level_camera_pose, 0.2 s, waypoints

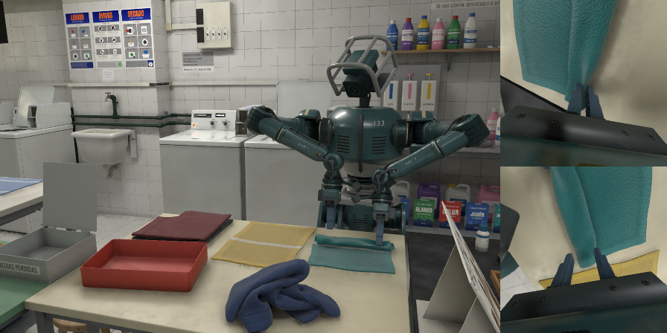R 259 505 1375, -5 99 -16, -31 -17 -93, 38. L 410 554 1335, -12 92 -37, 28 39 88, 9. Base. Camera 1397, 0 22 98, 100 2 0
R565626594495599484469483407038 L602638584488592463528539588009 B500500500

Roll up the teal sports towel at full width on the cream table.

R566628596491596474469473409041 L603639584488592463528539588005
